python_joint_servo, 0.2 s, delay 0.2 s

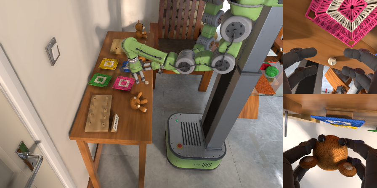R joints -48 -23 15 97 75 91 141, 466 -126 873, 87 -46 -20, 42 89 -18, 44, tips 20 -29 145, 18 31 145, -18 31 144, -18 -30 145. L joints -18 0 59 43 133 142 -102, 482 33 846, -18 -8 -98, 40 -92 0, 43, tips 18 30 131, 18 -29 130, -18 -30 130, -18 30 130. Torso joints 705. Base. Camera 430 984 1643, 2 -72 -70, -100 -5 2
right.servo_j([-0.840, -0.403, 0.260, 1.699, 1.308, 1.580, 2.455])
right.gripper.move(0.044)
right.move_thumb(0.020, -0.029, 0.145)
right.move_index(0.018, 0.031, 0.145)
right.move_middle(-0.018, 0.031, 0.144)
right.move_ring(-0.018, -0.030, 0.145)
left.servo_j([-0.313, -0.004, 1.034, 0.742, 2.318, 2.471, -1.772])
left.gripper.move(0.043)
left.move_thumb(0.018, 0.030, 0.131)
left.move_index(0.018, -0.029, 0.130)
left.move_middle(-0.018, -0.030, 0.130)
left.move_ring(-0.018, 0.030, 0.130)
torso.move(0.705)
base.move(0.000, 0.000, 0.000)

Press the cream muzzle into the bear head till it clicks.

right.servo_j([-1.108, -0.175, 0.285, 1.481, 1.086, 2.071, 2.263])
right.gripper.move(0.029)
right.move_thumb(0.018, 0.013, 0.123)
right.move_index(0.019, -0.028, 0.107)
right.move_middle(-0.017, -0.028, 0.101)
right.move_ring(-0.017, 0.029, 0.103)
left.servo_j([-0.200, 0.242, 0.939, 0.510, 2.338, 2.563, -1.864])
left.gripper.move(0.044)
left.move_index(0.018, -0.030, 0.130)
